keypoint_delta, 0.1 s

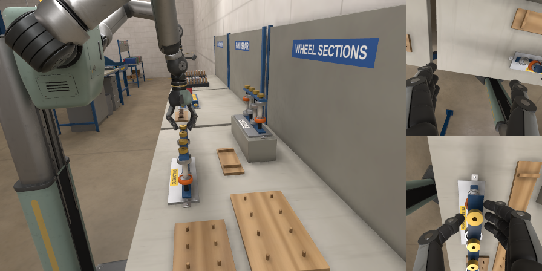R -97 312 969, 1 100 0, 98 -1 18, 36, tips 0 -27 145, 23 25 146, 0 27 147, -23 25 146. L -127 187 1244, 0 100 0, 18 0 -98, 126, tips 0 76 145, 23 -74 147, 0 -74 147, -23 -74 147. Base. Camera 488, -2 35 94, 100 5 0

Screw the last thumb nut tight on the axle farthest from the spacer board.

R500500500506499501492500497t500505500i500495500m500495500r500496500 L500500500 B500500500
